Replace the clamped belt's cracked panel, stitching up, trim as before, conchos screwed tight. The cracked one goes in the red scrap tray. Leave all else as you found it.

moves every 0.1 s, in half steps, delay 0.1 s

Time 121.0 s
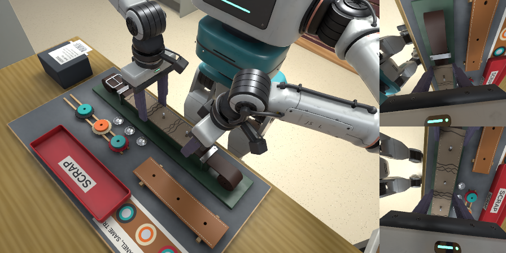C553 R485633363500600500433500426060e440553422 L513634338474594522433499426060e604575307

R500474500 L500474500
R500468500 L500468500
R500464500 L500466500
R500466500 L500466500
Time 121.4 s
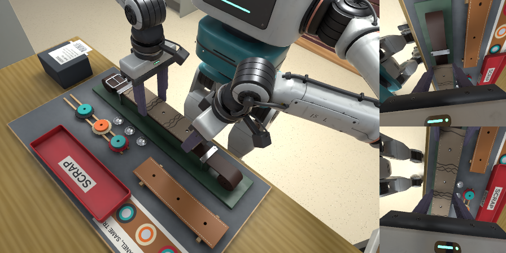C553 R485626363500600500433500426060e440549423 L513627338474594522433499426060e603572307

R500472500 L500472500501500498518
R500484500 L500484500
R500494500 L500494500
hold
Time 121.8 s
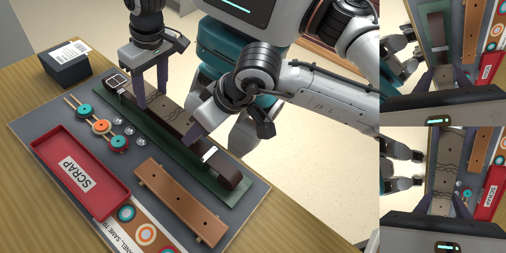C553 R485621363500600500433500426060e440548424 L513622338475594522433500426060e602571307

L500500500
hold
hold
hold
R488500509 L500484500
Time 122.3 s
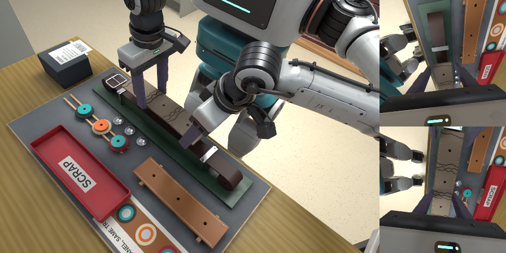C553 R485621363500600500433500426060e440548424 L513622338475594523433500426078e602571307

R469498516 L498468492
R444496511 L487468460491500492500e475472499
R424498494 L478480424483502482500e444468499
R417500464 L471492401479502476500e429470502
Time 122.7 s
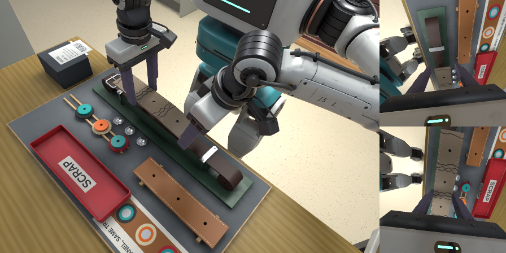C553 R476621365500600500433500426060e438548429 L512616332478596518433499426078e600568307

R419500440 L471504394478500475500e424474506
R422500427 L475526398477500477500
R423500426 L479548415479500480500
R423500426 L485576447487500487500
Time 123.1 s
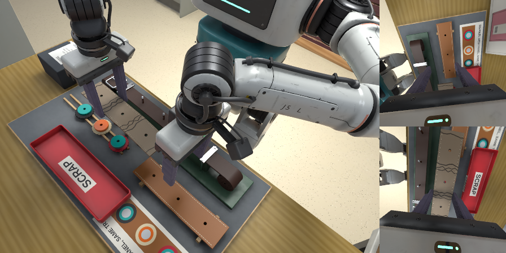C553 R456621351501600501433501426060e439552423 L505621308498600503433500426078e581563308

R424500424499498502500 L494592475
R430502430 L498576492
R436504436 L499546497
R444522445 L499524502
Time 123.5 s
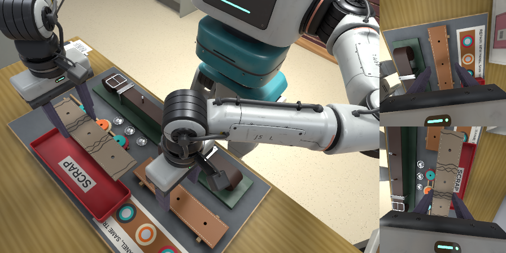C553 R442621338501600501434502425060e445556414 L504635305500600500433500426078e579569308

R457552455 L500514500
R474566470
R488552486
R499530495 L501500503
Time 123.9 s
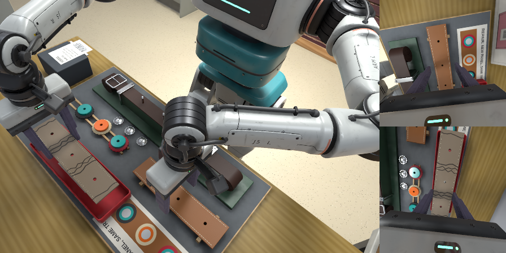C553 R434632330501600501434501425060e456564402 L504638305500600500433500426078e579571308

R501514498
R501506498
hold
hold
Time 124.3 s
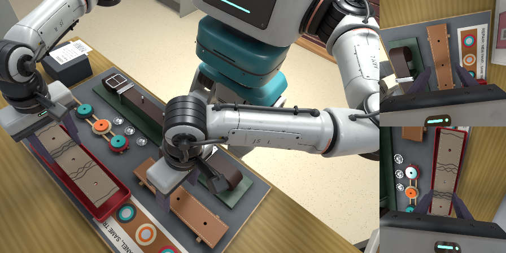C553 R434635330500600501434500425060e456566401 L504638305500600500433500426078e579571308

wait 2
R500516500498498499500 L500518500e500502500
R500532500 L500536500e502510501
R498544499 L500540500e497516501
R501544498 L500532500e500516500
